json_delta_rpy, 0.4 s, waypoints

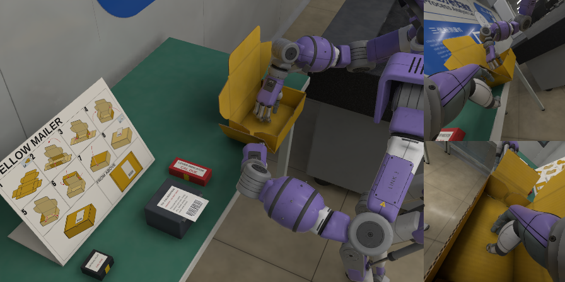R 484 -6 820, -2 -15 -99, 15 98 -15, 31, tips 15 24 124, 21 68 125, 4 71 125, -13 71 122. L 418 254 846, 17 -39 -90, -36 83 -43, 23, tips 18 -38 122, 22 -102 123, 5 -52 114, -11 -48 108. Base. Camera 89 1122 1821, 35 -63 -69, -88 -48 -1

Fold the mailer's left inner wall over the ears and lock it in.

{"right": {"position": {"x": -0.9, "y": -1.9, "z": -8.9}, "rotation": {"roll": -1.0, "pitch": 0.4, "yaw": 0.0}, "grip": 0.42, "thumb": {"thumb_x": 0.0, "thumb_y": 0.4, "thumb_z": 0.5}, "index": {"index_x": 0.0, "index_y": 16.2, "index_z": 2.1}, "middle": {"middle_x": 1.0, "middle_y": 3.1, "middle_z": 2.0}}, "left": {"position": {"x": 29.0, "y": -22.3, "z": 12.9}, "rotation": {"roll": -2.5, "pitch": -0.6, "yaw": -8.5}, "grip": 0.40, "thumb": {"thumb_x": -2.3, "thumb_y": 20.2, "thumb_z": 2.8}, "index": {"index_x": -0.8, "index_y": 25.7, "index_z": 2.7}, "middle": {"middle_x": -0.3, "middle_y": -18.9, "middle_z": 11.0}, "ring": {"ring_x": -1.1, "ring_y": -22.6, "ring_z": 12.7}}, "base": {"forward": 0.0, "left": 0.1, "turn_left": 0.0}}
